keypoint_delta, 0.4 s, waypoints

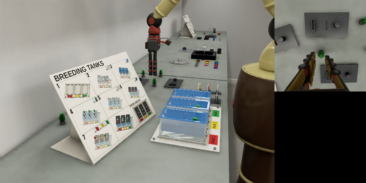R 92 387 1394, 1 100 -1, 30 0 95, 28. Base. Camera 479, 0 34 94, 100 1 0

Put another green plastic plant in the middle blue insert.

R503546501498500493503499508 B500500500
